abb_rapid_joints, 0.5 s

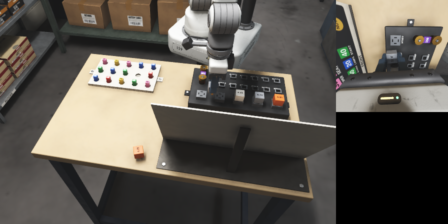R joints -32 16 118 0 46 -85, 436 232 116, 1 0 -100, -89 -46 -1, 27. Torso joints 483. Base. Camera 1002 433 679, -54 -36 -76, -53 85 -2
MoveAbsJ [-31.8,16.0,117.5,-0.4,46.1,-85.1], vmax, fine, tool0;
g_MoveTo 26.6;
Set_torso [482.8];
Set_base [0.0,0.0,0.0];

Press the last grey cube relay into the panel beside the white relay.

MoveAbsJ [-35.4,17.0,119.3,0.1,43.7,-76.9], vmax, fine, tool0;
g_MoveTo 0.0;
